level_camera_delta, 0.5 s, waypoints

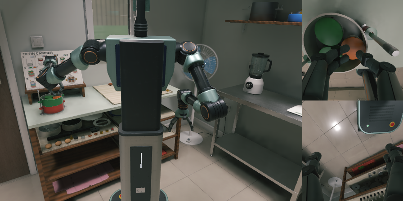R 211 671 1167, 0 100 0, -100 0 -8, 126, tips 0 -75 146, 12 74 147, -12 74 147. L -664 536 1396, 0 100 0, 88 0 47, 12, tips 0 15 145, 12 -14 147, -12 -14 147. Base. Camera 1465, 1 38 93, 100 -3 0

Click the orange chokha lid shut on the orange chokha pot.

R500500500i500500500m500500500 L499493500500533500501t500500500i500500500m500499500 B500500500
